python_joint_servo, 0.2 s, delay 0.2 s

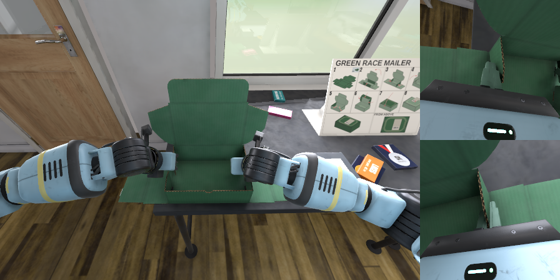R joints 83 32 -74 111 27 -85 72, 549 -117 19, 58 0 -81, 1 -100 0, 2. L joints 91 42 -79 116 40 -72 71, 540 134 45, 53 -18 -83, -12 -98 14, 0. Torso joints 384. Base. Head 0 46. Camera 201 1 508, 70 0 -72, 0 -100 0
right.servo_j([1.443, 0.557, -1.283, 1.935, 0.468, -1.492, 1.253])
right.gripper.move(0.002)
left.servo_j([1.590, 0.737, -1.374, 2.027, 0.706, -1.256, 1.241])
left.gripper.move(0.000)
torso.move(0.384)
base.move(0.000, 0.000, 0.000)
head.move(0.001, 0.802)

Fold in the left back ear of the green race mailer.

right.servo_j([1.433, 0.553, -1.294, 1.912, 0.460, -1.477, 1.252])
right.gripper.move(0.000)
left.servo_j([1.649, 0.466, -1.406, 1.813, 0.652, -1.446, 1.295])
head.move(0.002, 0.801)
